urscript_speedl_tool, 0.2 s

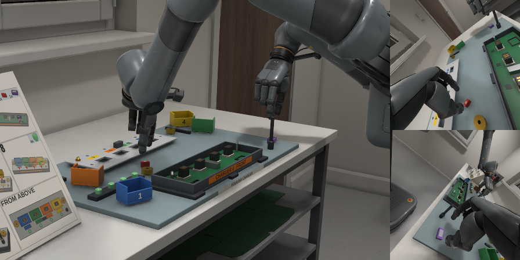R 217 381 1650, -2 100 -3, -56 -4 -83, 24, tips 17 18 123, 26 74 125, 6 44 75, -13 40 67. L -100 409 1407, -7 99 9, -4 9 -100, 16, tips 17 -24 124, 26 -69 125, 6 -44 75, -13 -40 66. Base. Camera 476, 1 26 97, 100 -4 0

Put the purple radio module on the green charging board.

speedl(in_tool([0.000, -0.003, 0.115, 0.00, 0.00, 0.00]), a=5) # right
rq_move(190) # right
set_thumb([0.000, 0.000, 0.000]) # right
set_index([0.000, 0.000, 0.000]) # right
set_middle([0.000, 0.000, 0.000]) # right
set_ring([0.000, 0.000, 0.000]) # right
speedl(in_tool([0.006, -0.001, 0.003, 0.03, 0.19, 1.30]), a=5) # left
rq_move(213) # left
set_thumb([0.000, 0.000, 0.000]) # left
set_index([0.000, 0.000, 0.000]) # left
set_middle([0.000, 0.000, 0.000]) # left
set_ring([0.000, 0.000, 0.000]) # left
set_base([0.000, 0.000, 0.00])
